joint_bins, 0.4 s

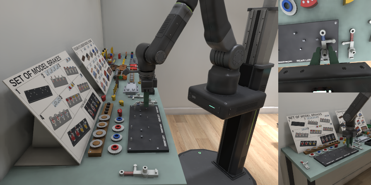R joints -3 40 104 0 36 27, 474 -45 47, 0 0 -100, -42 -91 0, 21. Torso joints 472. Base. Camera 825 612 405, -40 -83 -38, -90 43 0

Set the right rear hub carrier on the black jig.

129 135 128 128 121 127 1 128 128 128 128
